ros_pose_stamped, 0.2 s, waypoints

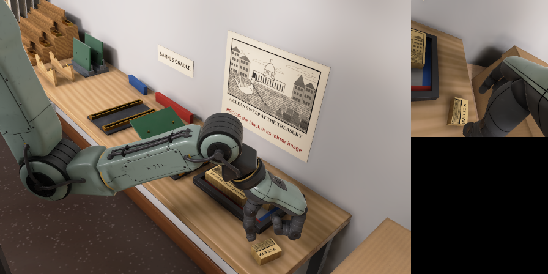R 196 -529 78, -9 -3 -100, 39 -92 -1, 43, tips 20 13 149, 20 99 150, 8 52 90, -14 48 79. Base. Camera -346 -540 646, 80 25 -55, 32 -95 5
pose: {position: {x: 0.1963, y: -0.5286, z: 0.0781}, orientation: {x: 0.979, y: 0.199, z: -0.049, w: 0.007}}
gripper: {position: 0.0431}
thumb: {thumb_x: 0.0195, thumb_y: 0.0134, thumb_z: 0.1485}
index: {index_x: 0.0198, index_y: 0.0988, index_z: 0.1496}
middle: {middle_x: 0.0083, middle_y: 0.0524, middle_z: 0.0898}
ring: {ring_x: -0.0137, ring_y: 0.0484, ring_z: 0.0794}
base: {forward: 0.0000, left: 0.0000, turn_left: 0.000}

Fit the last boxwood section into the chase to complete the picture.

pose: {position: {x: 0.1943, y: -0.5311, z: 0.0789}, orientation: {x: 0.945, y: 0.325, z: -0.016, w: 0.002}}
thumb: {thumb_x: 0.0194, thumb_y: 0.0133, thumb_z: 0.1485}
index: {index_x: 0.0198, index_y: 0.0989, index_z: 0.1496}
middle: {middle_x: 0.0083, middle_y: 0.0524, middle_z: 0.0890}
ring: {ring_x: -0.0137, ring_y: 0.0480, ring_z: 0.0792}
base: {forward: -0.0001, left: 0.0000, turn_left: 0.000}
